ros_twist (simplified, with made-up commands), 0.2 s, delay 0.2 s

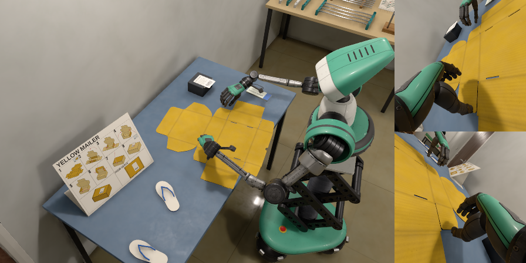R 586 -208 45, 35 37 -86, 41 76 50, 36, tips 15 21 125, 21 72 125, 4 72 125, -12 72 122, -28 74 109. L 574 168 61, 19 -13 -97, -43 88 -20, 80, tips 15 1 125, 21 -94 126, 4 -94 125, -12 -95 122, -28 -95 107. Base. Camera 207 1252 1462, 24 -62 -74, -93 -37 0

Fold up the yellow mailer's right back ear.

right_twist: {linear: {x: 0.003, y: 0.000, z: -0.004}, angular: {x: 0.54, y: -0.05, z: 0.30}}
right_gripper: {position: 0.036}
right_thumb: {thumb_x: 0.000, thumb_y: 0.000, thumb_z: 0.000}
right_index: {index_x: 0.000, index_y: 0.000, index_z: 0.000}
right_middle: {middle_x: 0.000, middle_y: 0.000, middle_z: 0.000}
right_ring: {ring_x: 0.000, ring_y: 0.000, ring_z: 0.000}
right_little: {little_x: 0.000, little_y: 0.000, little_z: 0.000}
left_twist: {linear: {x: -0.073, y: -0.097, z: -0.002}, angular: {x: 0.24, y: 0.20, z: -0.63}}
left_gripper: {position: 0.080}
left_thumb: {thumb_x: 0.000, thumb_y: 0.000, thumb_z: 0.000}
left_index: {index_x: 0.000, index_y: 0.000, index_z: 0.000}
left_middle: {middle_x: 0.000, middle_y: 0.000, middle_z: 0.000}
left_ring: {ring_x: 0.000, ring_y: 0.000, ring_z: 0.000}
left_little: {little_x: 0.000, little_y: 0.000, little_z: 0.000}
cmd_vel: {linear: {x: 0.000, y: 0.000}, angular: {z: 0.00}}
